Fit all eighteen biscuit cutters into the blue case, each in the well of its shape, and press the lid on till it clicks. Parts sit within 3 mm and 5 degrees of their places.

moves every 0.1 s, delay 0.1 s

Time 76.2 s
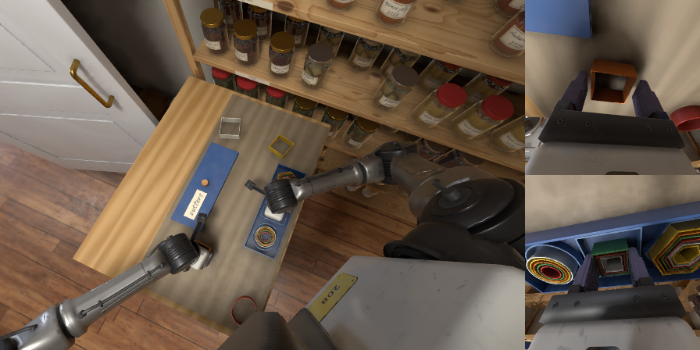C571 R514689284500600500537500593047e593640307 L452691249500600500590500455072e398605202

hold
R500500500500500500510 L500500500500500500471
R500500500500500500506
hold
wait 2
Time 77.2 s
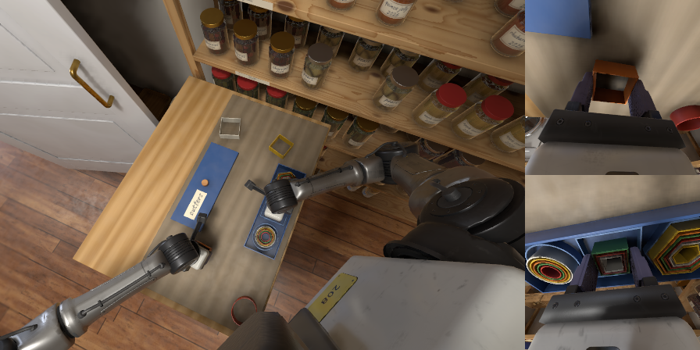C571 R514688284500600500537500593053e593640307 L452690249500600500590500455056e398605202

R501479511500503500500 L508473505500499500500
R502490523500504500528 L519473511
R504498535500505500500 L531479517500499500500e510499529
R505500544500506500500 L539487522500499500500e517505537
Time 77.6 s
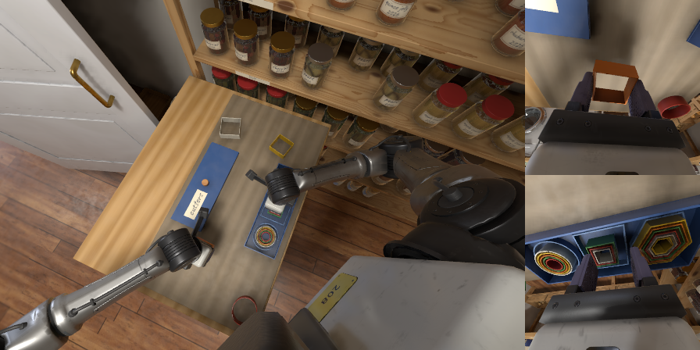C571 R515681291500600500541500591053e594637310 L457679252500600500590500456056e397602204

R505500548500506500500 L543494524500499500500e524511540
R505499550500506500500 L545498525500499500500e529515540
R505500550500506500500 L546500525500499500500e532515538
R505500550500506500500 L545500525501498500500e534513536
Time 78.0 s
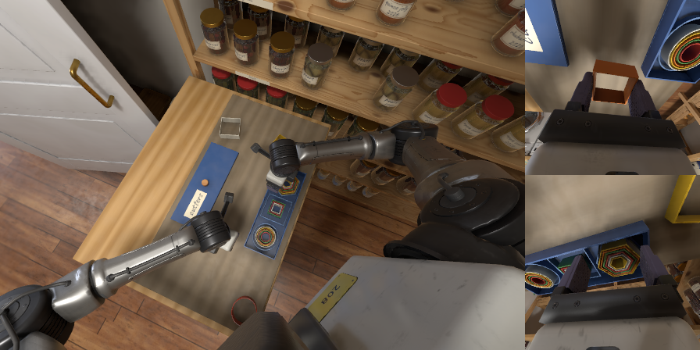C571 R517681311500600500549500587081e598630316 L476677262500600500591500458056e407605221

R505500550500506500500 L545500525
R505500549500505500500 L545500525500499500500
R505500544501505500500 L545500524500499500500
R504499537501506500500 L545500524500499500500
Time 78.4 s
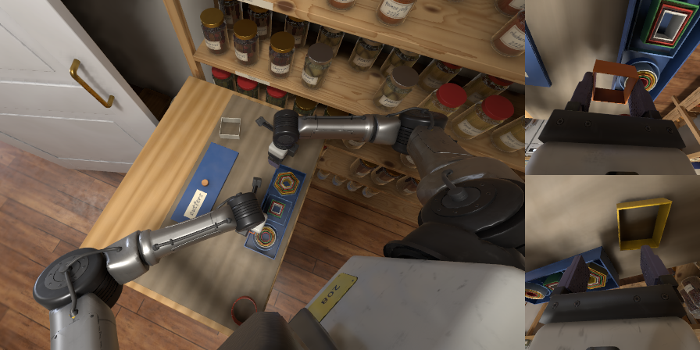C571 R519681333500600499556500583081e599625321 L495677273500600500592500460056e422611236

R502500527500505500500 L540500522500499500500
R501501518500503500500 L534500519501499500500
R500506509 L524500513501499500500e523501513
R500511502 L515501508e515499509
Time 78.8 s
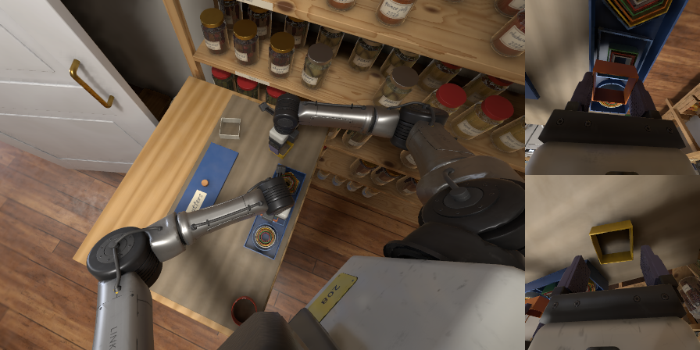C571 R520682343500600499561500579081e598623323 L512677282500600500592500461056e439615246

R500509499 L507505504500499500500
L502509500
L500507500
R500500500
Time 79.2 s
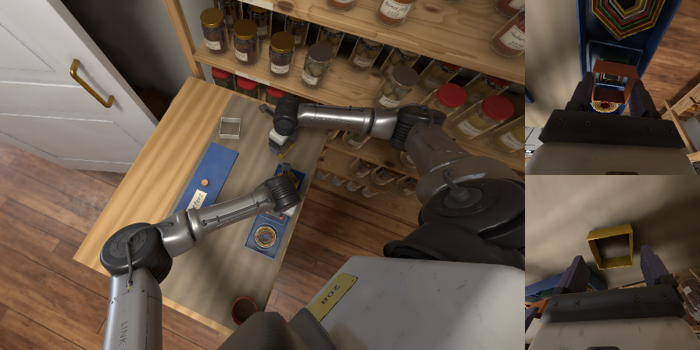C571 R520684343500600500561500579081e597624323 L514679284500600500593500462056e443615248

L500500500
hold
R500501500 L500501500
R500506500500501500500 L500503501
R500511500 L500508502
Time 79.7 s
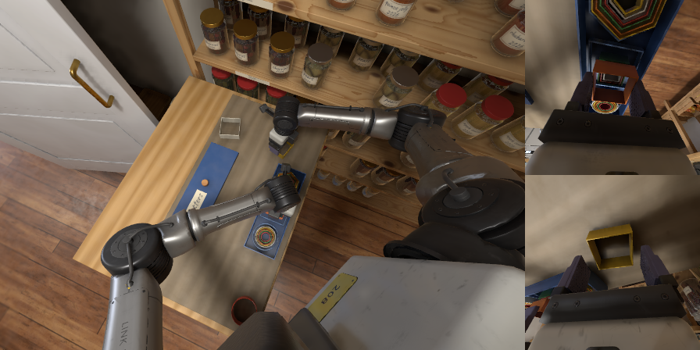C571 R520685343500600500561500579081e597624323 L514680284500600500593500462056e443616248

R500513500 L500517501
R500512500 L500524500
R500509500 L500519500
L500511500
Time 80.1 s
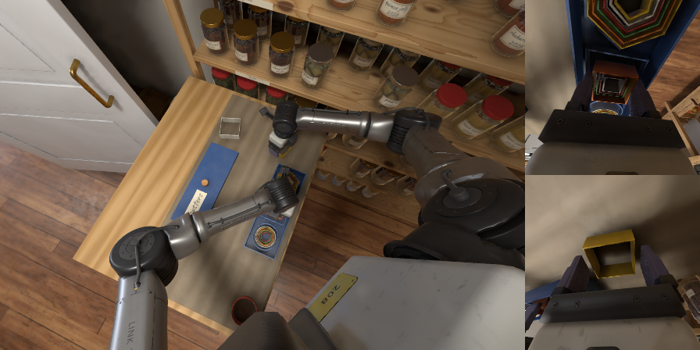C571 R520690343500600500562500579081e596626322 L514688284500600500593500462056e445619246

R500501500
hold
R500501500500500500471 L500501500500500500510
R500500500 L500501500500500500506
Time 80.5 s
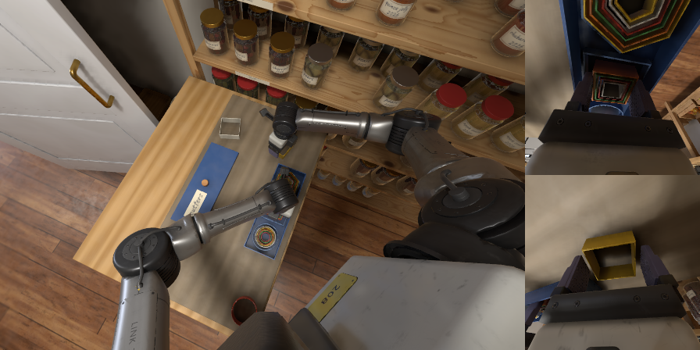C571 R520691343500600500562500579081e596626321 L514689284500600500593500462056e446620246

hold
hold
hold
hold
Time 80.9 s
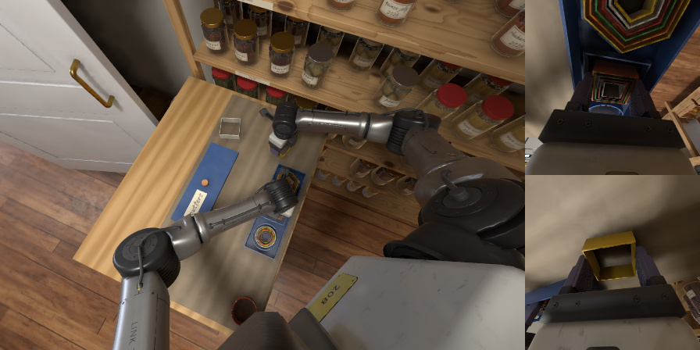C571 R520691344500600500562500579065e596626321 L514689285500600500593500462056e446620246

hold
hold
R500495500 L500492500
R500484500 L500479500
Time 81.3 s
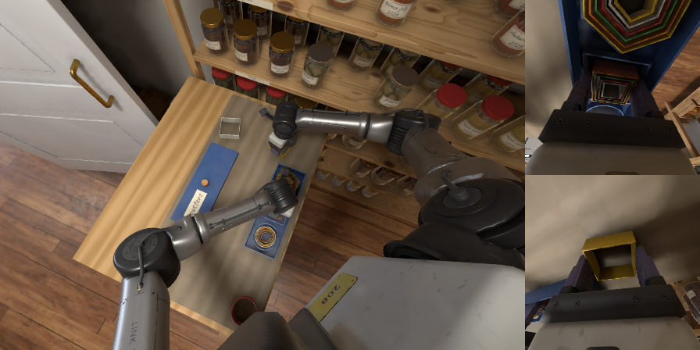C571 R520691343500600500562500579065e596626321 L514689284500600500593500462062e446620246

R500475497 L498476495500504500500
R499472491500498500500 L495485484500510500500e485489501
R497476479500496500500 L491495472500515500528
R496483465500495500500 L487500462499516500500
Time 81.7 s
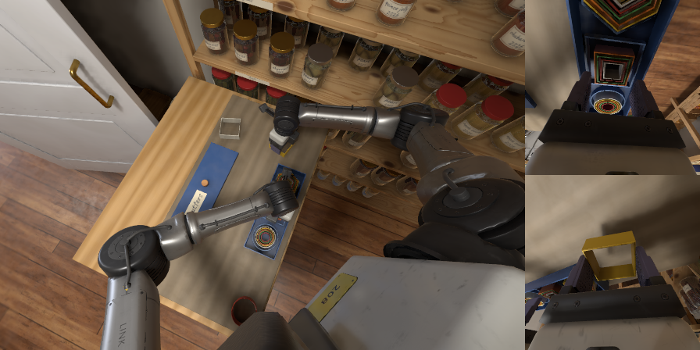C571 R519680341500600500560500580065e598623323 L513681280500600500589500453062e442616247

R496491455500494500500e502502497 L485500456499517500500
R495497450499494500500 L485500453500517500500
R495500447499494500500 L485500453500516500500
R495501446500494500500 L484500453499516500500
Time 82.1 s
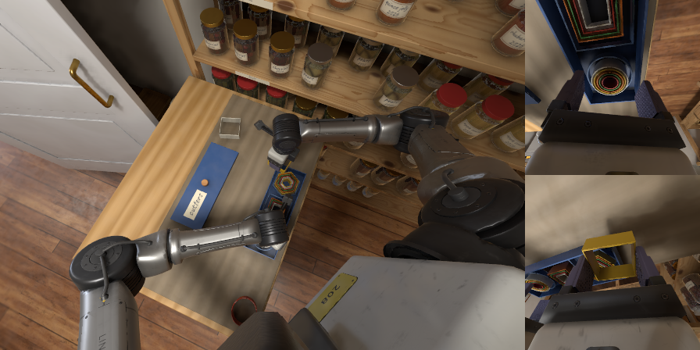C571 R518676321500600500553500585065e599624322 L507681261500600501574501433085e432614241

R494500446500494500500 L484500453499516500500e480494487
R494500446500494500500 L484501453500516500500e481494487
R495500450500494500500 L484500453500516500500e483495486
R496500456499494500500 L484500453499516500500e484499483
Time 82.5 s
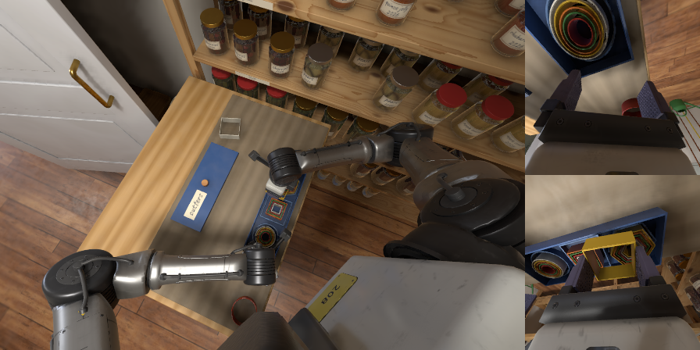C571 R515677298500600500545500589065e596631316 L500681241500600501556501417090e423613235

R497500466499494500500 L485500453499517500500e482510470
R497500477500496499500 L485501453500516500500e480520455
R499503486500498499500 L486500455500516500500e481521449
R499508494500499500500 L487500460500516500500e484516452
